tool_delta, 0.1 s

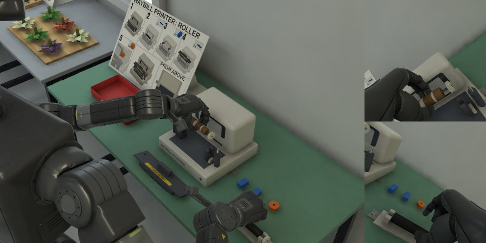R 164 981 732, 16 95 28, 73 -31 61, 20, tips 15 23 124, 15 71 125, 6 43 74, -10 41 66, -22 39 60. L 43 902 1001, 24 95 20, -73 31 -60, 16, tips 15 -32 124, 24 -63 125, 6 -63 125, -10 -42 56, -22 -42 51. Base. Camera 1052, 0 66 75, 100 1 0

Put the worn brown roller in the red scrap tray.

R500500500500500500501t500500500i501500500m500500500r500500500l500499500 L458497484500500500485t501481494i498509497m499509497r500500500l501500500 B500500500
